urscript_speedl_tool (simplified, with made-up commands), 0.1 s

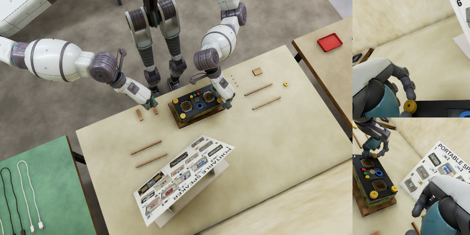R -153 993 395, 0 100 1, 85 1 -53, 15, tips 24 34 133, 26 83 135, 9 55 92. L 196 1111 448, 2 100 -2, -81 2 59, 4, tips 15 -40 133, 35 -75 136, 8 -55 90. Base. Camera 1185, -1 95 31, 100 1 0

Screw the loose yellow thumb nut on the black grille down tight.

right: speedl(in_tool([0.000, 0.000, 0.000, 0.00, 0.00, 0.00]), a=5)
right: rq_move(224)
right: set_thumb([0.000, 0.000, 0.000])
right: set_index([0.000, 0.000, 0.000])
right: set_middle([0.000, 0.000, 0.000])
left: speedl(in_tool([0.000, 0.000, 0.000, 0.00, 0.00, 0.00]), a=5)
left: rq_move(255)
left: set_thumb([-0.019, 0.011, 0.008])
left: set_index([0.027, -0.012, 0.010])
left: set_middle([0.000, 0.000, 0.000])
set_base([0.000, 0.000, 0.00])
